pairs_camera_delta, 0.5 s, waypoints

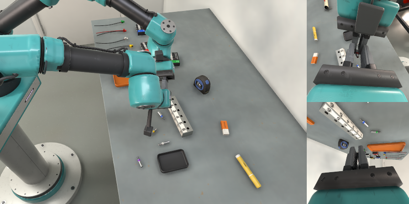R 25 4 796, 25 15 96, -97 5 25, 8. L 23 -33 796, 0 98 -22, -97 5 24, 20. Camera 759, 4 -63 -77

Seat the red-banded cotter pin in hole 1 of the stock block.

R: position x=+0 y=+0 z=+0 grip=-8 | L: position x=+0 y=+0 z=+0 rotation rx=-0.1 ry=+0.4 rz=-0.3 grip=-20
